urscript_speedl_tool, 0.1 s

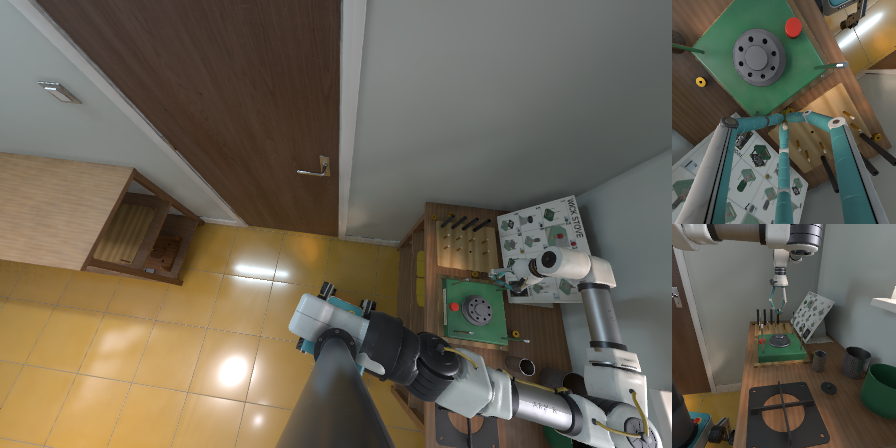R 613 943 148, 1 100 0, -25 0 97, 4, tips 0 -7 199, 8 5 199, -8 5 199. Base. Camera 1138, -1 93 37, 100 1 0

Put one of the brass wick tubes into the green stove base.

speedl(in_tool([0.085, -0.213, -0.007, -0.04, 0.02, 0.14]), a=5)
rq_move(255)
set_thumb([0.000, 0.000, 0.000])
set_index([0.000, 0.000, 0.000])
set_middle([0.000, 0.000, 0.000])
set_base([0.000, 0.000, 0.00])
